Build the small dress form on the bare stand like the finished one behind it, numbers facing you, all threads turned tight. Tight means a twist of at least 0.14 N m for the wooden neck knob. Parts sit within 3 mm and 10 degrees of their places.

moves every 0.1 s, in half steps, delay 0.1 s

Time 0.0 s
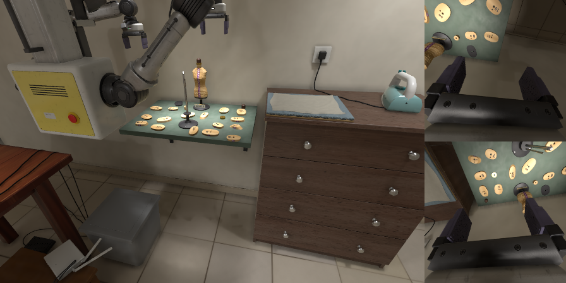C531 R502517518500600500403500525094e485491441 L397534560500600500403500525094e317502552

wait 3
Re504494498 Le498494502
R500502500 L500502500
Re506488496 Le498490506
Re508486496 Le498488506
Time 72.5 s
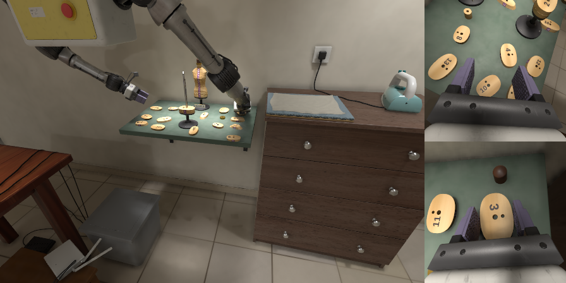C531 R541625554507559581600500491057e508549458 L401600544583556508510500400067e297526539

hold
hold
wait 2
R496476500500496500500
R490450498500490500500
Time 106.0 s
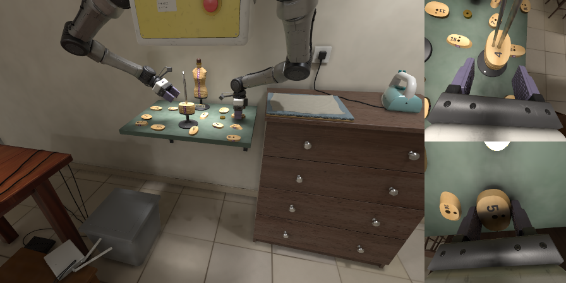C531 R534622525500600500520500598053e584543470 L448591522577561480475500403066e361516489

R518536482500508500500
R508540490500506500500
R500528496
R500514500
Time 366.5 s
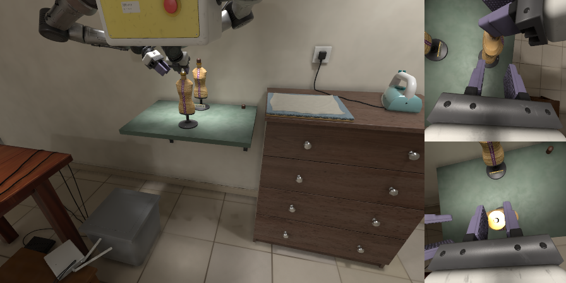C531 R463557520518571568597500475029e528498513 L441558520569570482474501403035e336503501

hold
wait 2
R500502500500500500512
hold
hold
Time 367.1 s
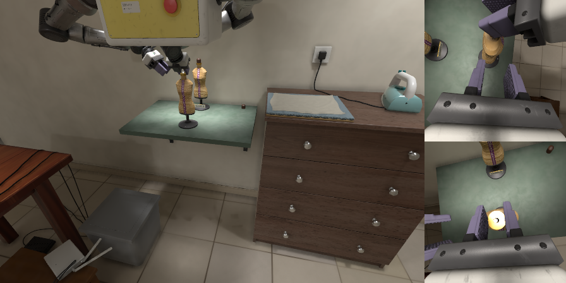C531 R463558520518571568597500475030e528498512 L441558520569570482474501403035e336503501

hold
hold
hold
R496482500506496500500
R496468504508492498500
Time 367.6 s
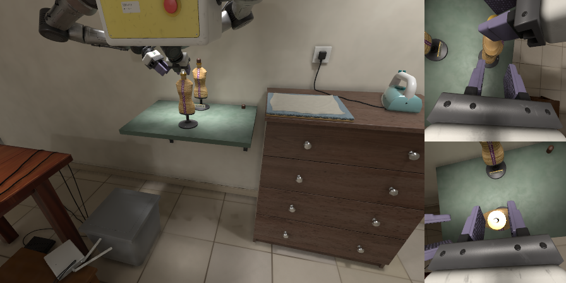C531 R463557520518571568597500475041e528498512 L441558520569570482474501403035e336503501

R524470520504500498500
R560484538496510500500
R584504542492514502500
R590524538492514504500
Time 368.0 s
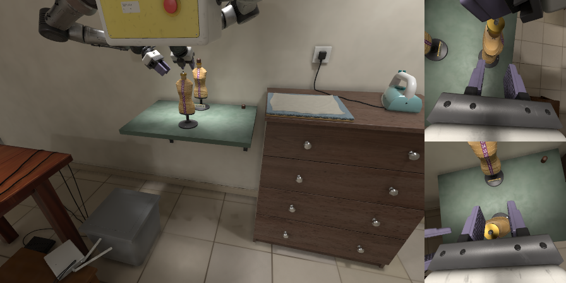C531 R471552526519570569596500473041e534493513 L441558520569570482474501403035e336503501

R588540538494512502500
R584546542494510500500
R578550546496508502500
R576552546498508502500
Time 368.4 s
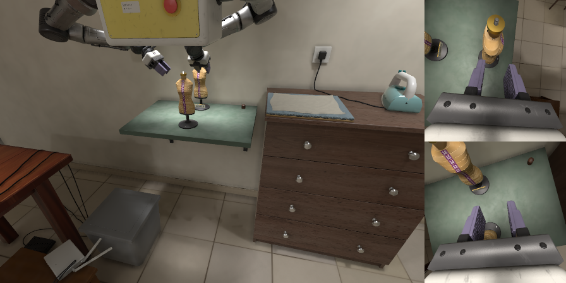C531 R490561534524574563593500465041e551493509 L441558520569570482474501403035e336503501

R574554546500506500500
R570554548500506500500
R568556552500506500500
R568558552500506500500
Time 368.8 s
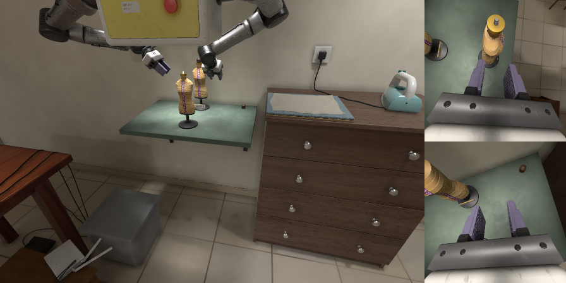C531 R506573545527574562592500460041e562497504 L441558520569570482474501403035e336503501

R566558552500504500500
R566558552502504500500e512520488
R564558550502506500500e502522492
R564558550502506500500
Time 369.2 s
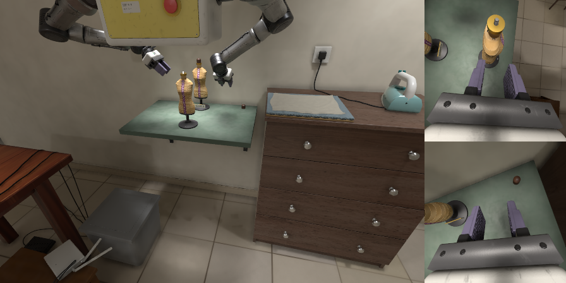C531 R521586556529574561590500456041e566502501 L441558520569570482474501403035e336503501

R566560548502504498500
R568560544502504498500
R566560540504504498500
R564560538504504498500e494556476
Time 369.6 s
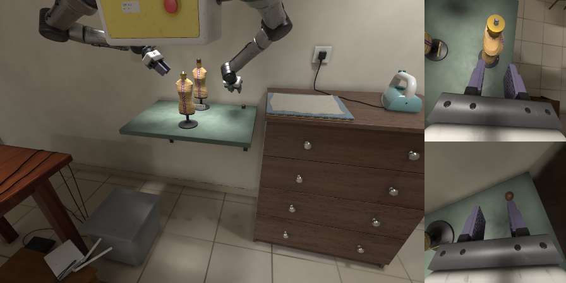C531 R536599566532572561588500453041e565509499 L441558520569570482474501403035e336503501

R554554528502504500500
R542546520502504500500
R524534514
R512524508
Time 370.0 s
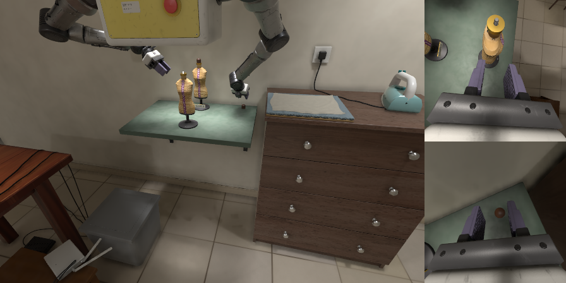C531 R547610572535571561587500450041e563519495 L441558520569570482474501403035e336503501

R506514502
hold
hold
hold
R502520506
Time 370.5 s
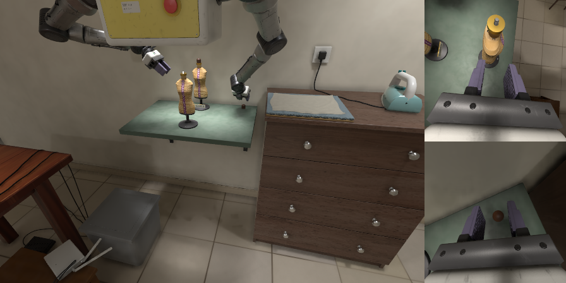C531 R548613573535571561587500451041e561522495 L441558520569570482474501403035e336503501

R504538510500500500494
R500550506
R500548502
R500538500
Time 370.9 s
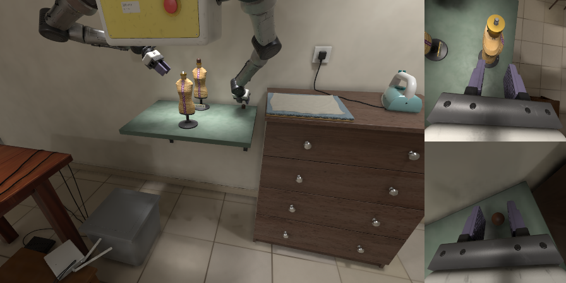C531 R548620574535571561587500451036e554527494 L441558520569570482474501403035e336503501

R500524500
R500510500
hold
R500500500
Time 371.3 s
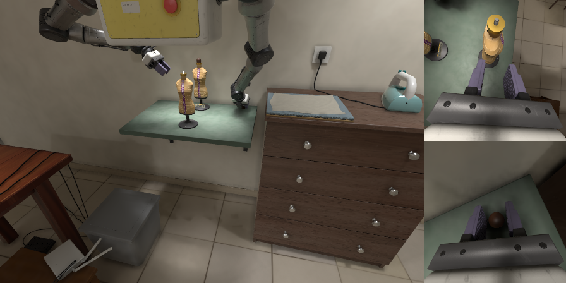C531 R548625574535571561587500451035e548533492 L441558520569570482474501403035e336503501

R500500500500500500494
hold
R500500500
hold
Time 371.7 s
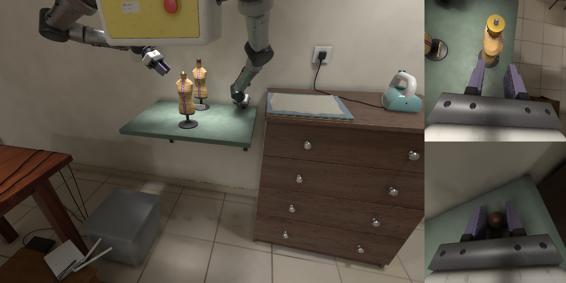C531 R548626574535571561587500451033e548533492 L441558520569570482474501403035e336503501

R500500500500500500494
hold
R500500500500500500494
hold
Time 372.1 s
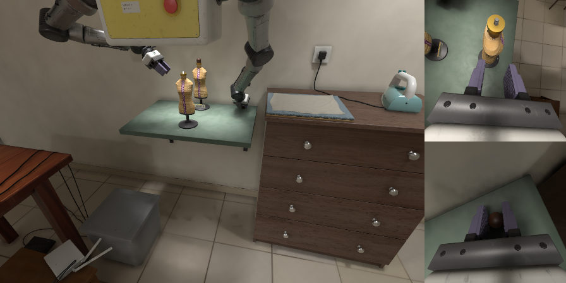C531 R548625574535571561587500451025e548533492 L441558520569570482474501403035e336503501

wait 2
R494476498
R484454494
R464448484
R440460466
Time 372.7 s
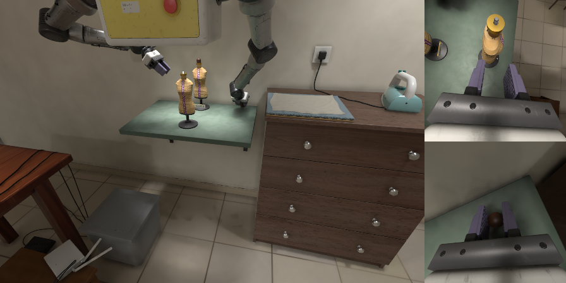C531 R547621573535571561587500451025e553528494 L441558520569570482474501403035e336503501

R438490438e520486500
R456516420
R474532422
R484538438
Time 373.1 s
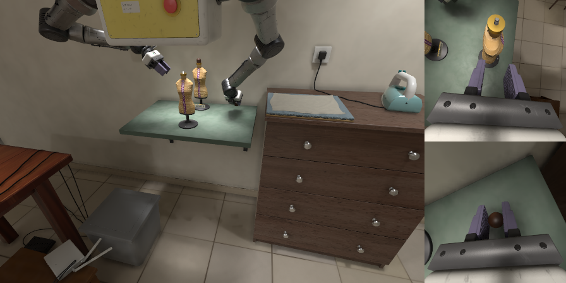C531 R535617562535571561587500451025e559525493 L441558520569570482474501403035e336503501

R490536464
R494530484
R498518494
hold
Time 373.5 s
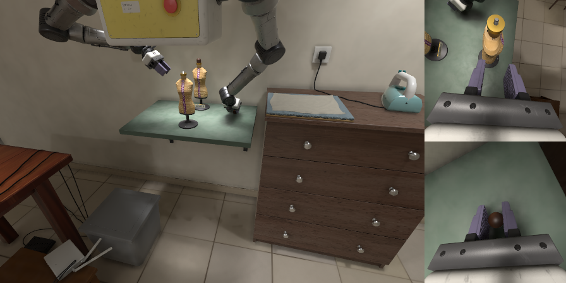C531 R532625552535571561587500450025e558531490 L441558520569570482474501403035e336503501

hold
hold
R500500500
R500500500500500500510
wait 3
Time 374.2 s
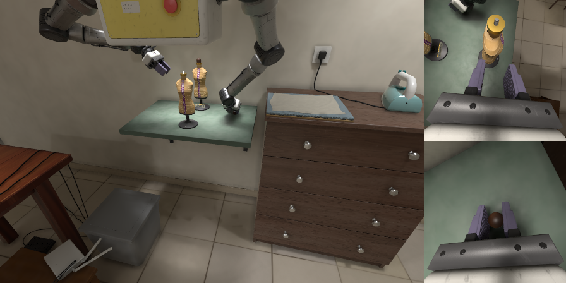C531 R532625552535571561587500451025e558531489 L441558520569570482474501403035e336503501

hold
hold
R500488500
R500470500
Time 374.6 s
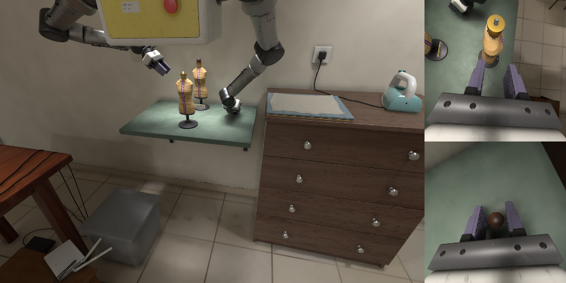C531 R532625552535571561587500451035e558531489 L441558520569570482474501403035e336503501

R500456500
R500454502
R500466500
hold
